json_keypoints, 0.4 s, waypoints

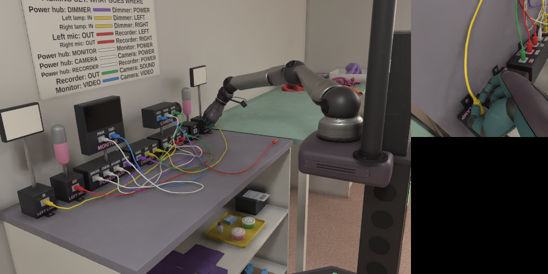R 736 -280 36, 59 -29 -75, -5 92 -39, 0, tips 23 36 107, 19 56 107, 7 45 63, -10 43 56, -22 42 51. Base. Camera -189 1162 519, 53 -80 -30, -84 -54 -5
{"arm": {"points": [665.1, -245.5, 126.4, 736.6, -289.5, 40.1, 735.5, -271.0, 32.1], "thumb": [23.2, 35.5, 106.9], "index": [18.6, 56.5, 107.4], "middle": [6.5, 44.9, 62.5], "ring": [-10.1, 43.3, 55.9], "little": [-21.8, 41.8, 51.0]}, "base": [0.0, 0.0, 0.000]}

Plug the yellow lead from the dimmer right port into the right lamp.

{"arm": {"points": [674.6, -246.3, 127.4, 747.9, -289.9, 42.4, 747.0, -271.6, 34.5], "thumb": [21.5, 61.2, 88.0], "index": [24.4, 32.5, 89.5], "middle": [6.5, 44.9, 62.4], "ring": [-10.4, 43.0, 55.8], "little": [-21.2, 41.1, 51.2]}}
